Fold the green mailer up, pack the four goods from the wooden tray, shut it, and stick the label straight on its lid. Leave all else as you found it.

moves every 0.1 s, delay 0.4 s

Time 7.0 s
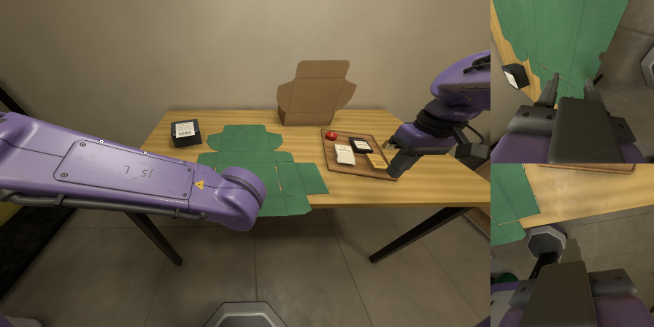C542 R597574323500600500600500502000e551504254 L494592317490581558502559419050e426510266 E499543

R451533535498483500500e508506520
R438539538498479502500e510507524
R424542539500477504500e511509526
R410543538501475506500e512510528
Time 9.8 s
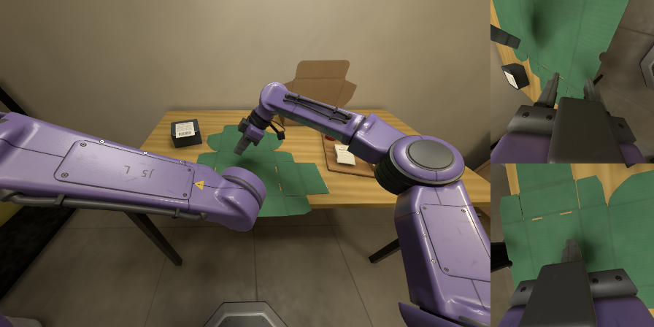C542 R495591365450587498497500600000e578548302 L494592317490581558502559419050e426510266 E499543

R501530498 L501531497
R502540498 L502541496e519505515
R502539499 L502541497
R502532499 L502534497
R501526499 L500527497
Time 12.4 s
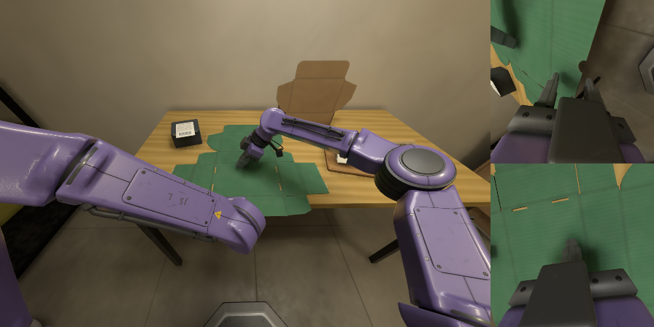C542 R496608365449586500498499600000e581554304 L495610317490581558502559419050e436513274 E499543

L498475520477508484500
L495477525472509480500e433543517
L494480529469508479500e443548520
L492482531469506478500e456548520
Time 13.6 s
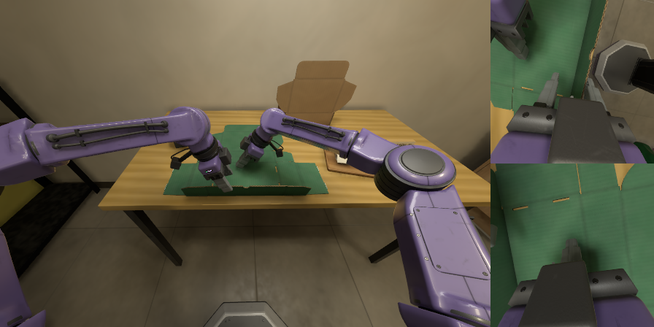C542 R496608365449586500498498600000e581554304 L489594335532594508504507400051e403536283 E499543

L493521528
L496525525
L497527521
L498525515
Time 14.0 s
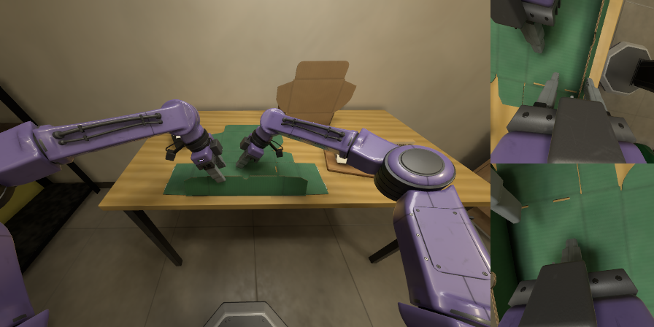C542 R496608365449586500498498600000e581554304 L483595344535594507505506400051e401540285 E499543

L498514508
L499501500e497499497
L501488486e493492490
L505479474e490488485
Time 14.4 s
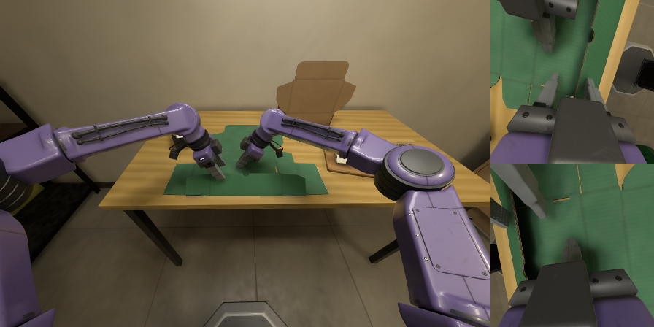C542 R496608366449586501498498600000e581555305 L483600350535593507505505400052e403543288 E499543

L512479465
L519484463
L522494470499502500500
L522500477497503500500
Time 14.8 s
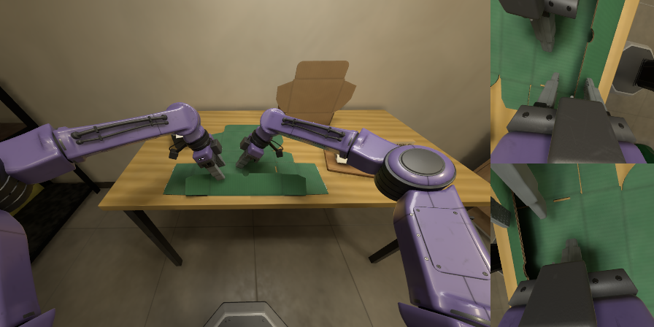C542 R496608365449586500498499600000e581554304 L482599348534594506505505400050e403543288 E499543

L517503487
hold
hold
L501501500499500500500
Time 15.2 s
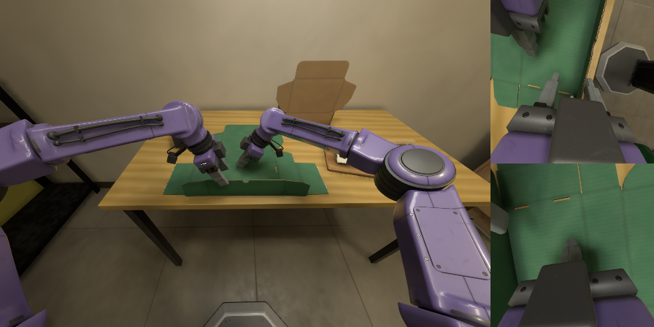C542 R496608365449586500498499600000e581554304 L488594338534594507504506400050e401538284 E499543

L500501501
hold
R500501502500500500500
hold
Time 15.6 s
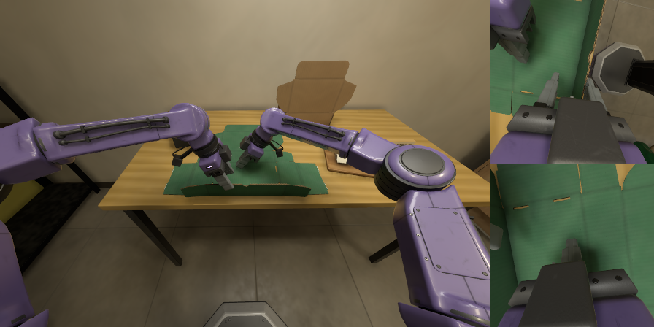C542 R496608365449586500498499600000e581554304 L491594335534594504502504400050e403538284 E499543

hold
hold
hold
hold
R500500500
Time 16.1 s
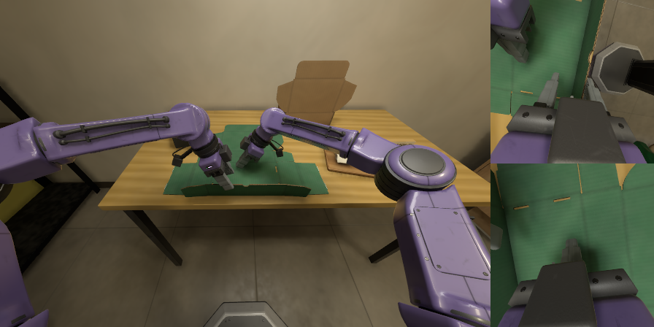C542 R496608365449586500498499600000e581554304 L491594334534594504502503400050e404537284 E499543

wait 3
R500500500500500500540 L499502496500501500460
R501498500500500500540 L497503492500502500460
R507484499499500499540 L497504490500502500467
R514469499498501500540 L498503490
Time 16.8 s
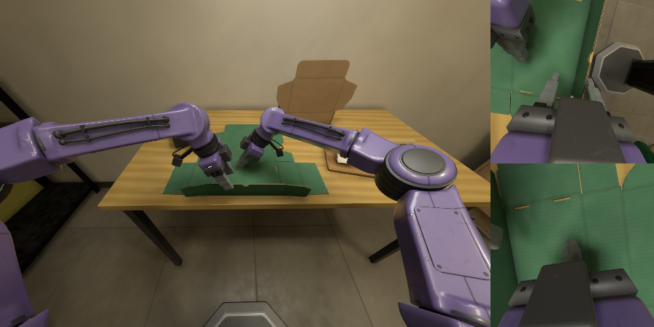C542 R496608365449586500498499600000e581554304 L491594334534594504502503400050e404537284 E499543

R522459502493506504539
R527458506488512510500
R529467510483518514500
R529475513481522517500 L500502498
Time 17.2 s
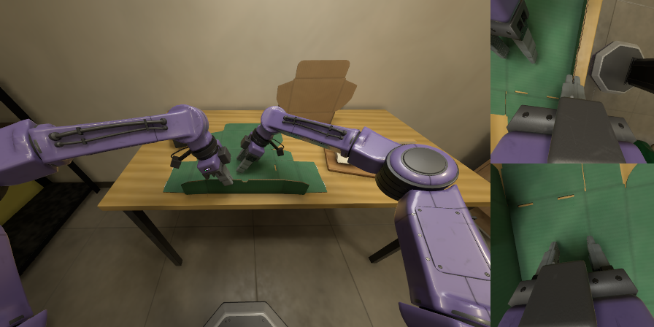C542 R497606365450586500498499600070e581553303 L490595332534594504500504400002e402537283 E499543

R528481514479524518500 L501501492
R527484515479525519500 L501501486499499500500
R528484516479525519500 L501501481
R528485516479525520500e526515492 L500501478499499500500
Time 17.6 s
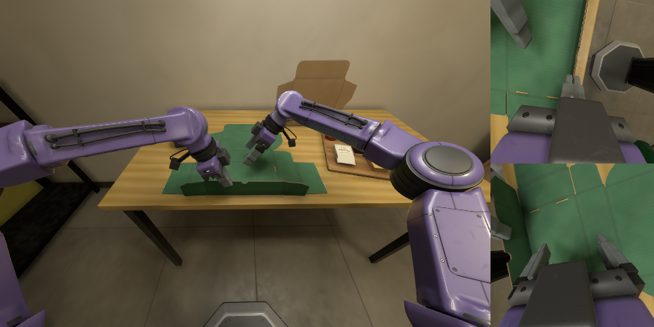C542 R505594367441581496510512599094e586550301 L490595331534594504500504400002e402537282 E499543

R528485517479525520500e525516492 L500502478499499500500
R529485517479524520500 L500502478
R529486517479524519500 L499498484499499498500
R531487517479524519500 L498494490499500495500
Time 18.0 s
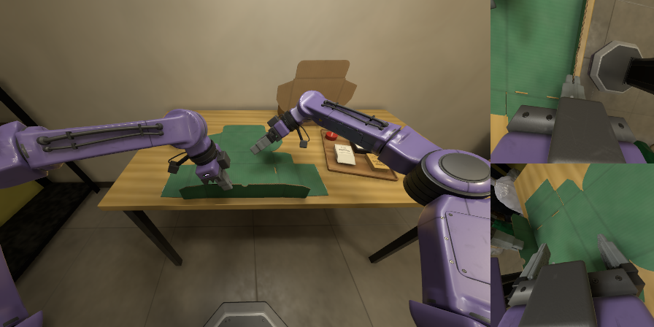C542 R513589371426567498530537588094e594553299 L490595328534594504501504400002e401537281 E499543

R532490518478525519500 L496488496499500492500
R534493518478525519500 L495483498500500490500
R535496519479525519500 L493481499500499489500
R537497519479525519500 L493480499500499489500
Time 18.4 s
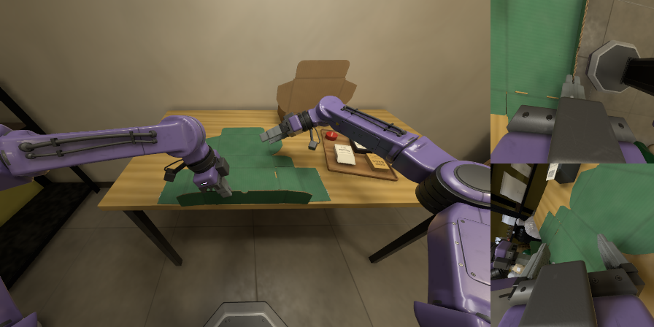C542 R522584376414550505540562567094e601558296 L490595322534594505502504400002e399535278 E499543

R537499519479525519500 L492482500500499490500
R537501518479524519500 L493484500500500491500
R532508516482521517500
R525516513486516513500
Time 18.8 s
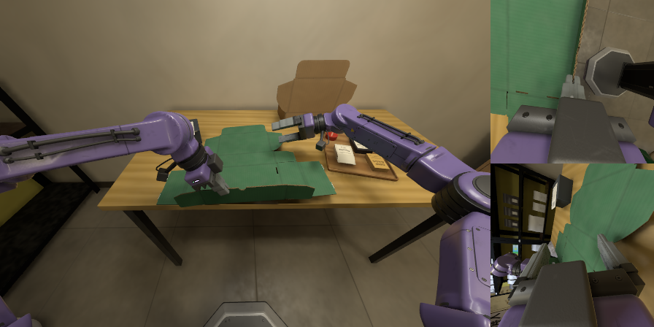C542 R533582382408535519540583539094e608561292 L488590321543590504503504400002e394538275 E499543

R516521508491510508500 L499498500
R509522504
hold
R500508500500501500500 L500500500500500499500
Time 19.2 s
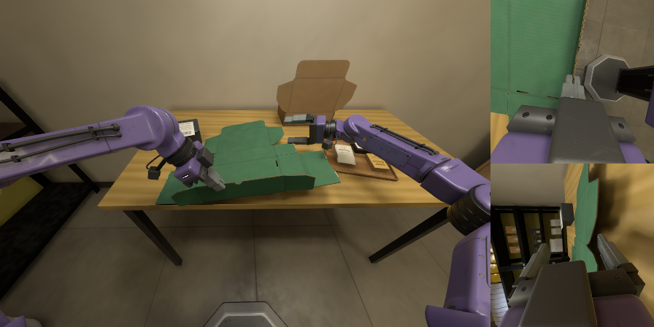C542 R543582387410523536529595511094e615563287 L486585321551586504503503400002e389541272 E499543

L500500500
hold
hold
hold
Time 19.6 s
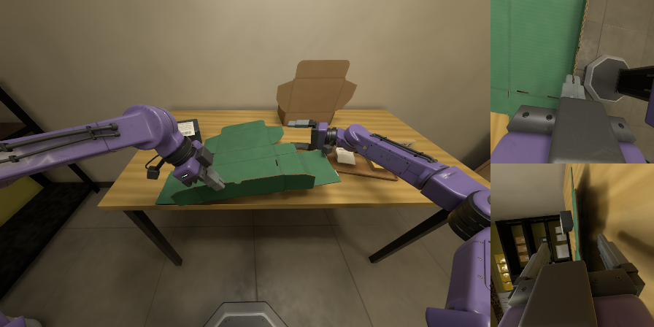C542 R546588389411521540525597504094e616567286 L486585321551586504503503400002e389541271 E499543

R500500500
hold
L500500499
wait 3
R488503505
R476506511
R462509517
R456510521 L500501500
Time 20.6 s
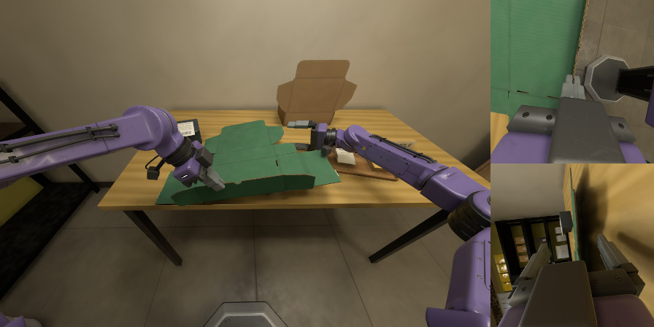C542 R546589389411521541525597504094e616567286 L486585321551586505503504400002e388541271 E499543

R457510520 L503506499501499503500e503499504
R463508517 L506513498504499507500
R474506512 L509520496506499511500
R484503507 L510524495508499512500
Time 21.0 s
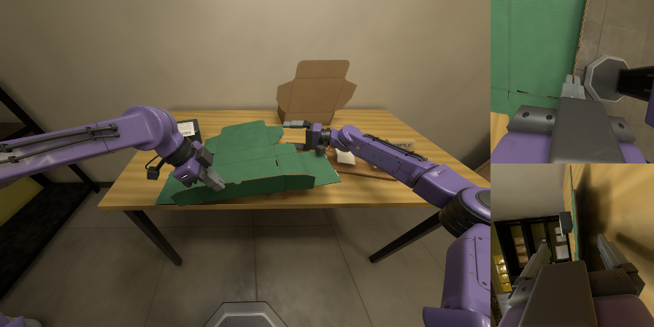C542 R541590392411521540525597504094e613567289 L486585321551586505503503400002e388541271 E499543

L509523496507500511500
R496501501 L507519497505500509500
L504512498503501507500
hold
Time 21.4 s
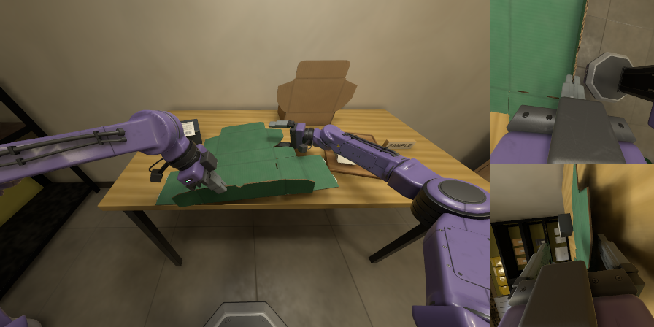C542 R528593397411521540525597504094e604569297 L488589320544589508504508400002e392538273 E499543

L501503499
hold
hold
hold
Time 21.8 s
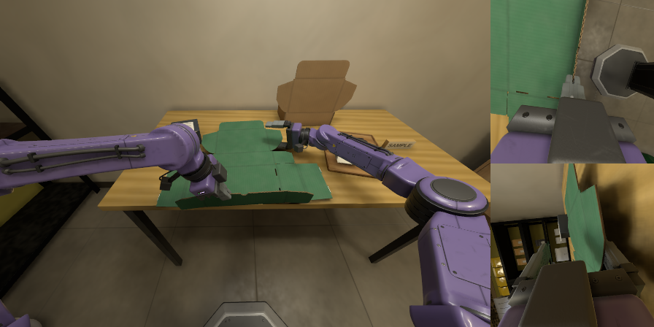C542 R527594398411521541525597504094e603569297 L490595319536592514504513401002e395535275 E499543

L500501500499501500540
L500501500499501500540
L500501500500501500540
R500499500 L500500500500501500540
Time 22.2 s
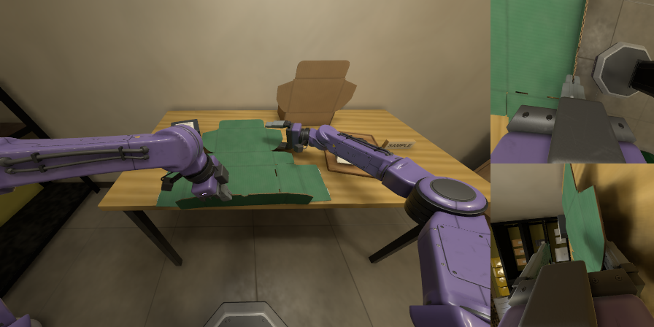C542 R527594398411521541525597504094e603569297 L490595319534593515504514401002e396535275 E499543

L500500499500500500537
hold
L500499500500500500500
hold
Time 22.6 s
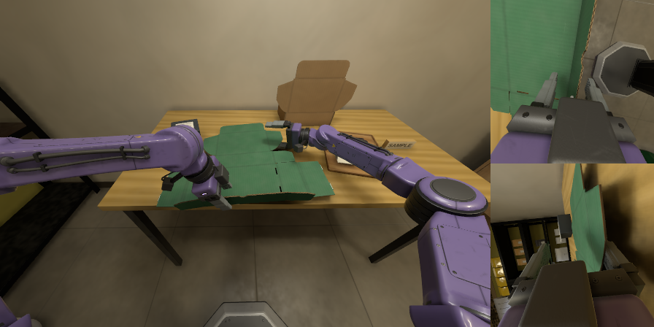C542 R527594398411521541525597504094e603569297 L490595319534593514503514401057e396535275 E499543

L495505504497500502500
L485515510490500507500
L478526516485500511500
L475534518483501512500e515511522
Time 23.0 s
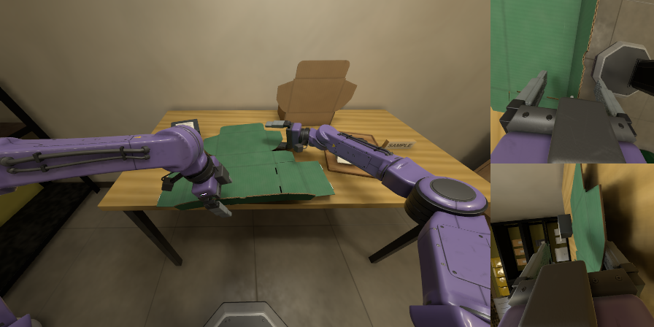C542 R527594398411521541525597504094e603569297 L490595319534593514503514401094e396535275 E499543

L479535515486501510500e513513521
L487530508
L493523504
L498518501
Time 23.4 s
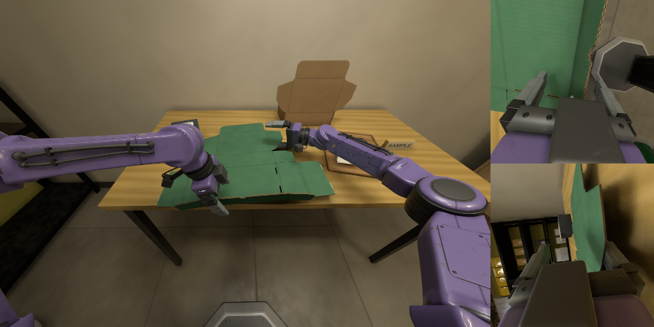C542 R527593398411521541525597504094e603569297 L487599322530595507502507400094e398535277 E499543

L498515500
hold
hold
hold
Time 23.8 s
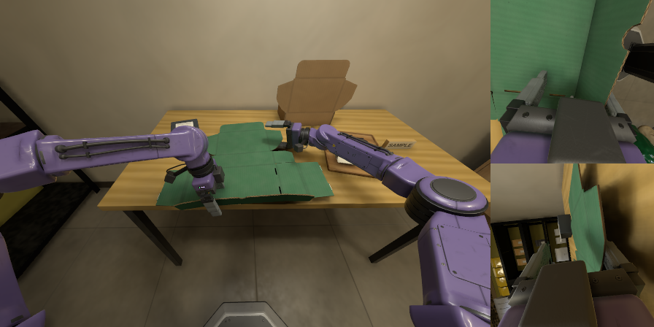C542 R527593398411521541525597504094e603569297 L482608325522598495501495400093e401539282 E499543

hold
R495488498505493497500
R491476492510487494500
R491463482516480492500
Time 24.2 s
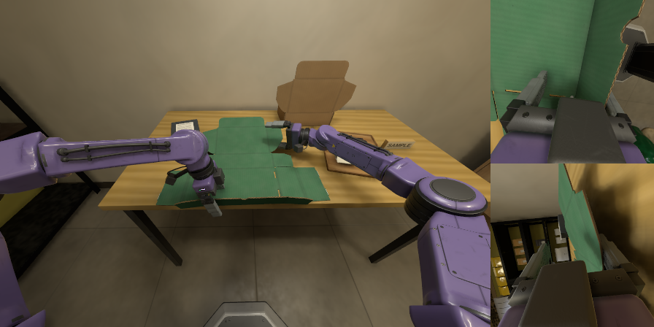C542 R527593398411521541525597504094e603569298 L482609326521598498501498400093e400539283 E499543

R494459472519477491500e500486498
R500459462522475491500e508487494
R504461454524473491500e513488490
R507468447526472492500
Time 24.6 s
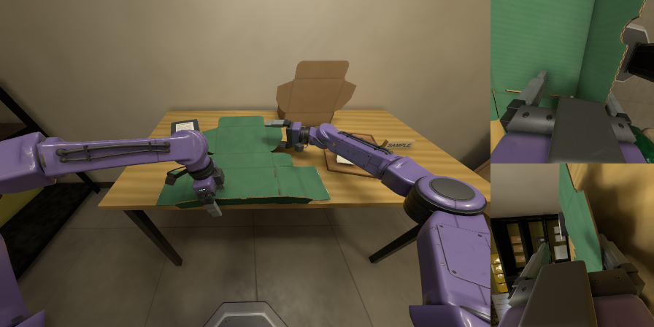C542 R526591397410521537526596509094e602569298 L482609326521598499501499400093e400539283 E499543

R508475441528472494500
R508484438530476496500
R508492436530480498500
R507501437530485499500
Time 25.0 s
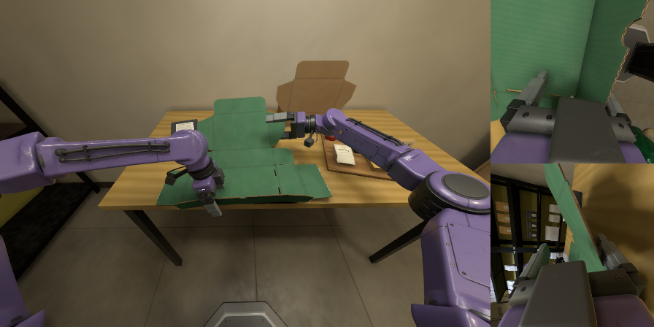C542 R525578387405523519529588537094e603564297 L482609326521598499501499400093e400539283 E499543

R506509439529487500500 L499511500
R505516445527489500500
R504519452524490500500
R502518464518493500500
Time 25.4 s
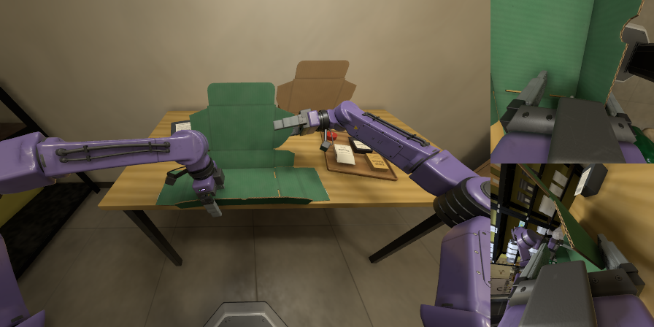C542 R528571366403526501518567572094e615563287 L482609326521598499501499400093e400539283 E499543

R501514477512495500500
R500505499
R498497521502499500500
R497492543498501500500e479498529
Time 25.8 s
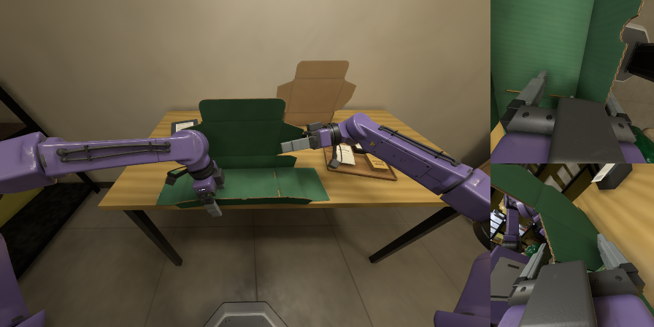C542 R530575349403526498509543590094e624567277 L482609326521598499501499400093e400539283 E499543

R496491558495504500500e470496538
R493497568492509500500e465497541
R492505572490513500500e464499538
R500513570488519502500
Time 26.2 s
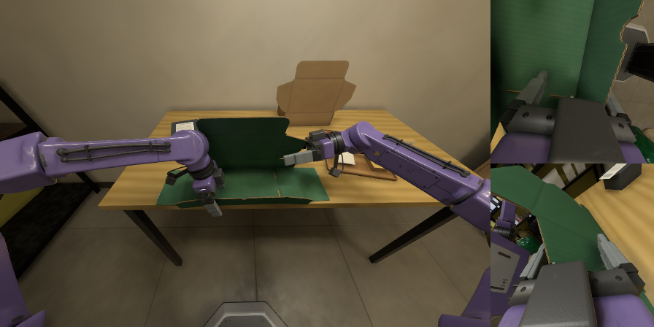C542 R530577347403526497507536593094e625567276 L482609326521598499501499400093e401539283 E499543

R515519563488522503500
R537514543491520503500
R552507523495515502500
R546501509
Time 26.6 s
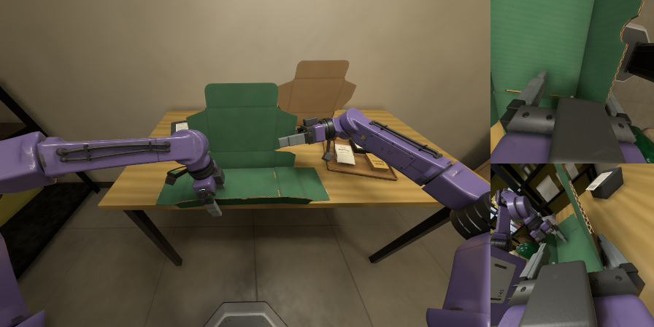C542 R529575364403526501512541590094e615566288 L482609326521598499501499400093e401539283 E499543

R528499503
hold
hold
hold
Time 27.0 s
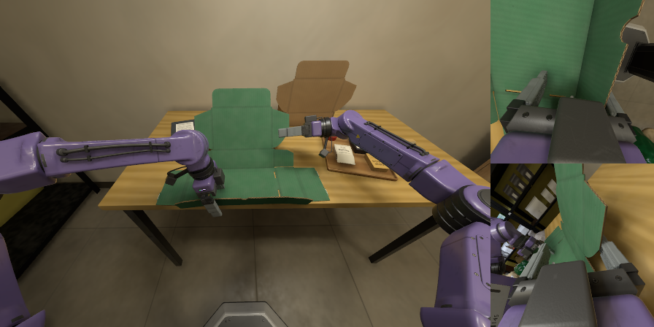C542 R536579379405524518528551582094e613568290 L482609326521598499501499400093e401539283 E499543

hold
hold
hold
R499503504
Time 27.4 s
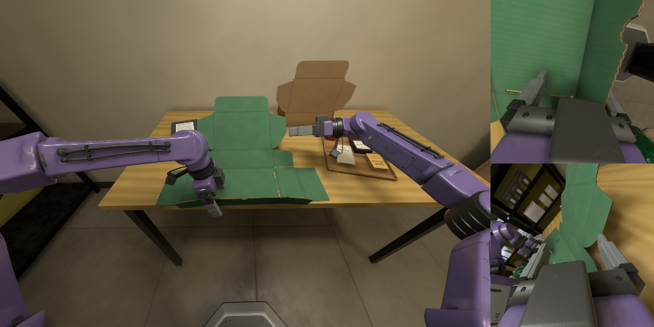C542 R543578379405524521531551580094e616567287 L482609326521598499501499400093e401539283 E499543

hold
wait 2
R499502503
hold
hold
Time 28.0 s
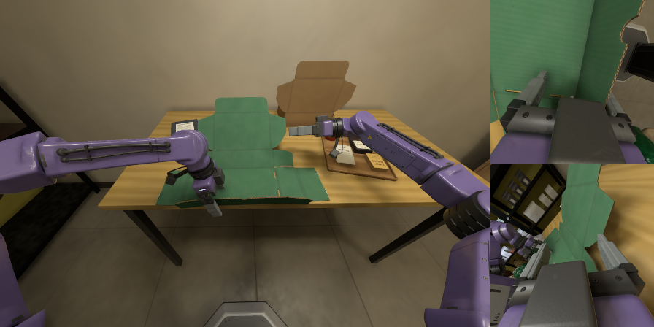C542 R543578380405524521531551580094e616568287 L482609326521598499501499400093e401539283 E499543

R501503502500499499460
R507509502506494492460
R514516501512487483460
R519521501517482476460
R523524500520479472460
R524525501520478471487
R525527501520478470500
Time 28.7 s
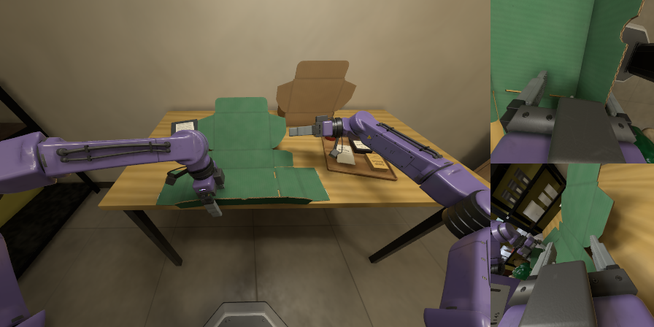C542 R544579380405526519530548583053e614567289 L482609326521598499501499400093e401539283 E499543

R519532501518481471500
R512539500515484471500
R507545500513487472500e497498502
R502546500512488474500
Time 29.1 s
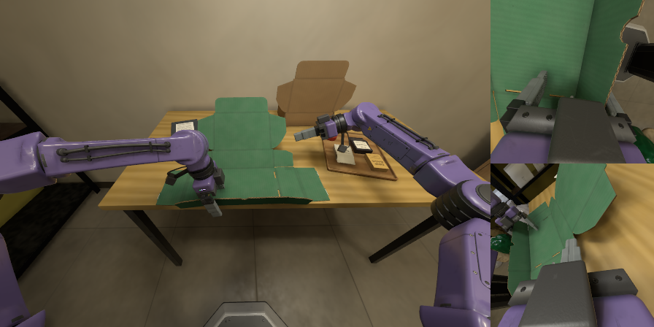C542 R550585380412546509522525594000e610565292 L482609326521598499501499400093e401539283 E499543

R490540500509492481500
R477530498505495488500
R469515488
R470503477502500496500
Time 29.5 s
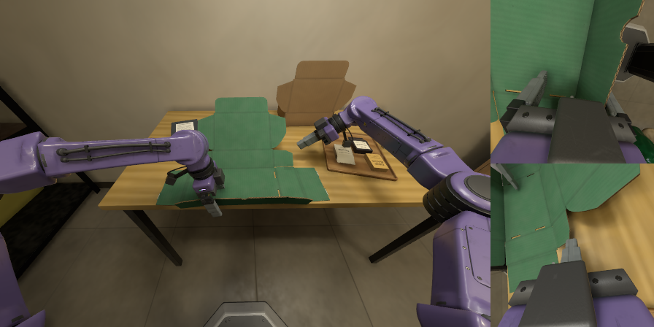C542 R555596379429570504508503600000e606562295 L482609326521598499501499400093e401539283 E499543

R474490469502501496500
R479482467503502495500
R482476471504503494500
R480476476505504493500
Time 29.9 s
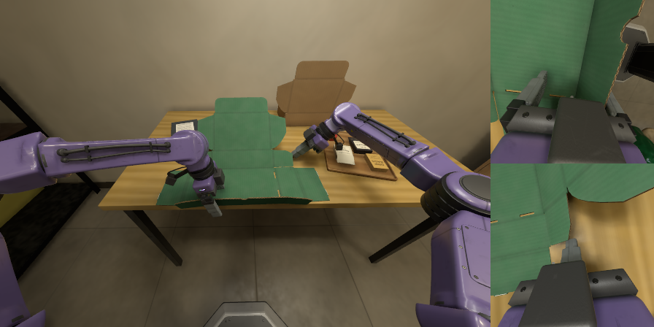C542 R551606378441581505501494600000e606563295 L482609326521598499501499400093e400539283 E499543

R472477483508505493500e504483490
R465480490510506493500
R457487496512507493500
R453495501513507494500
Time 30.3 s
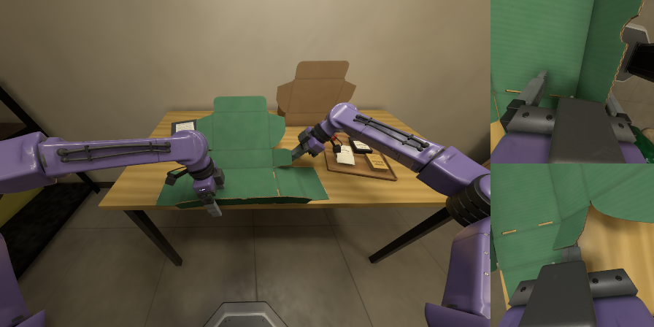C542 R545601369445583509502490600000e612558289 L482609326521598499502499400093e401539283 E499543

R454505506513506494500
R457513511513506495500
R464520515513505495500e477493515
R470525517512505496500e478497515
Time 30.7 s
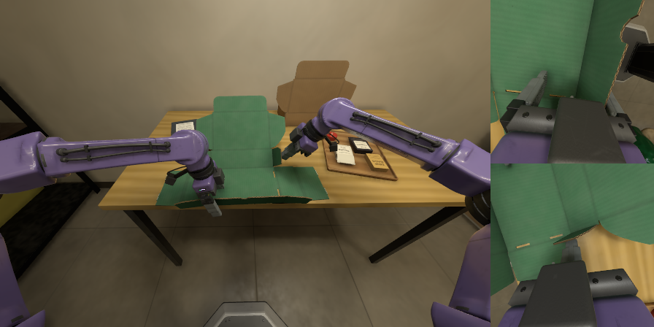C542 R535594364453586521507480598000e612552287 L482609326521598499502499400093e401539283 E499543

R478525517510504496500e482501513
R487520513507503498500
R497505504501501500500
R509490494495498502500
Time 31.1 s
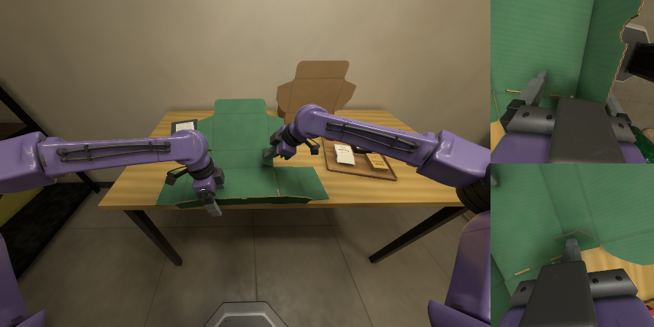C542 R522596366460585536512466593000e606547290 L482609326521598499502499400093e401539283 E499543

R527478486488495505500
R544474483483492507500
R558482487480490508500
R563495493480489509500e528521485
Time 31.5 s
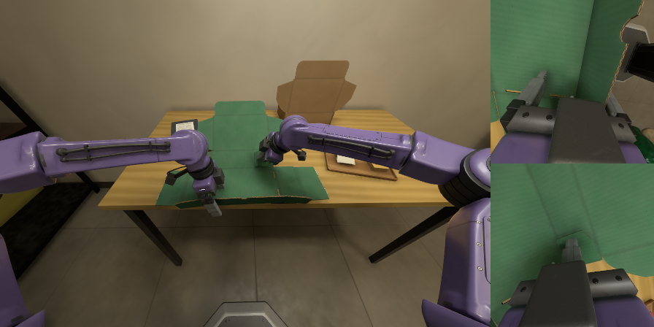C542 R517602369464582544514458590000e601547293 L482609326521598499502499400093e401538283 E499543

R549502498485492507500e519520492
R530504501490495505500e510515497
Re504507499
hold
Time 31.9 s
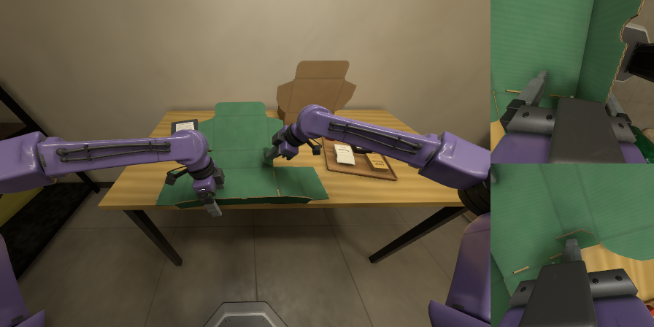C542 R527595365458585530511471595000e609549288 L482609326521598499502499400093e401539283 E499543

R501502502
hold
hold
hold
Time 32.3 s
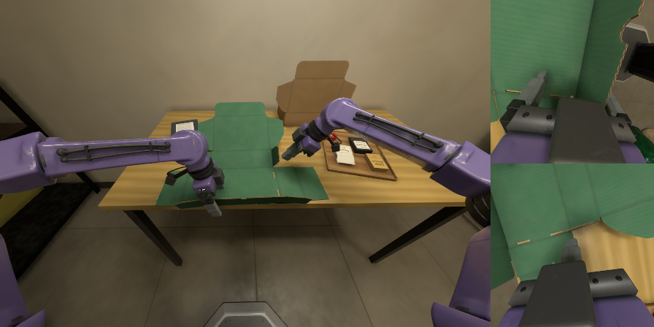C542 R539596364450585516505484599000e613554286 L482609326521598499502499400093e401539283 E499543

hold
R500502502
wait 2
R515505480496498496500
R529507457492496492500
R542508437488494489500
R546508430487493488500
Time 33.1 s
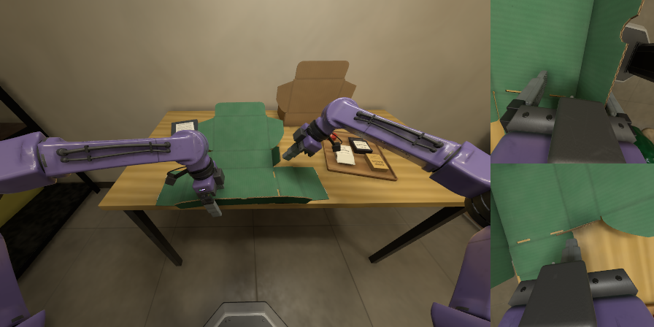C542 R540596364450585515505485599000e613554286 L482609326521598499502499400093e401539283 E499543

R539510431489495490500
R531511435493497492500
R523511438496498494500e528519456
R517511440498499495500e525524457
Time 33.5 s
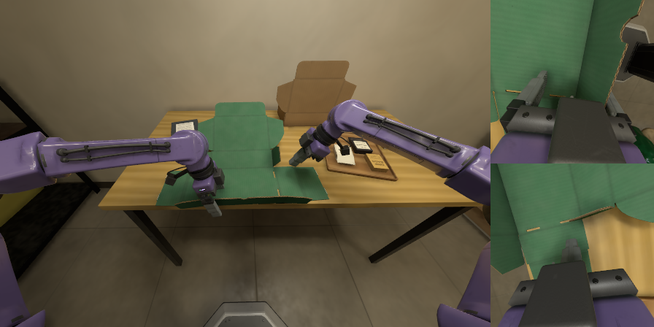C542 R546597354455589509501490600000e618553281 L482609326521598499502499400093e401539283 E499543

R506511440
R492511443
R468512461
R451513484
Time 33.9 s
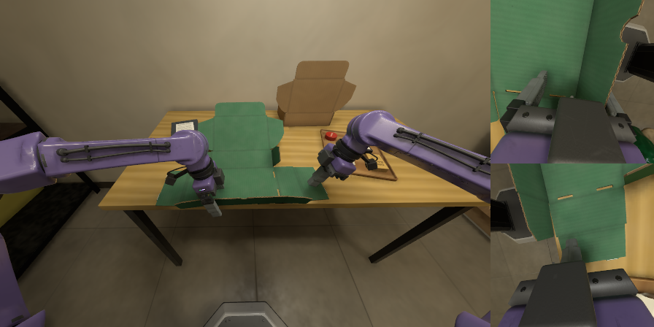C542 R557600333463593500497499600000e628556267 L482609326521598499502499400093e401539283 E499543

R458507512
R477498533
R493492544
R497491546
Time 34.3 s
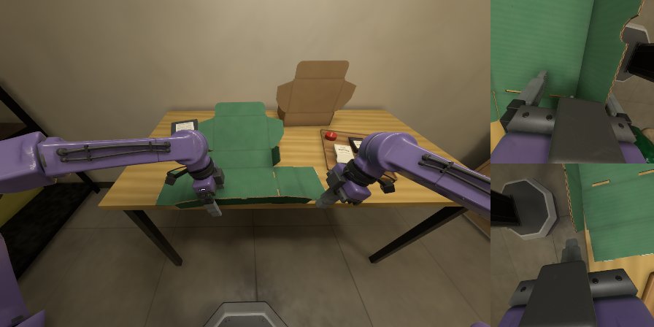C542 R556603316466594500497499600000e633562257 L482609326521598499502499400093e401539283 E499543

R490492542
R481491537
R471490530e475486530
R463490523e473487530
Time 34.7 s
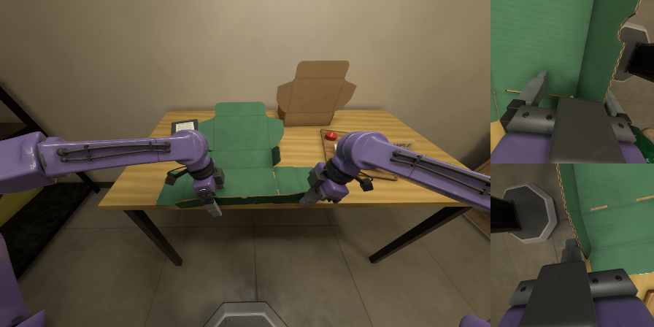C542 R547603323466594499496500600000e627555269 L482609326521598499502499400093e401539283 E499543

R459493515
R458496507
R459500498
R461503491
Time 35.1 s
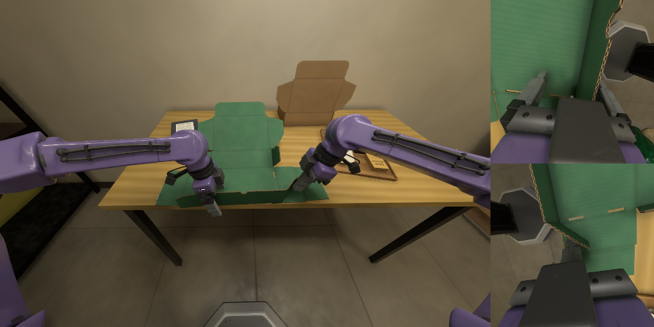C542 R543600332466594499496500600000e621551275 L482609326521598499502499400093e401539283 E499543

R465506484
R470508479
R477510476
R485509479e500501500
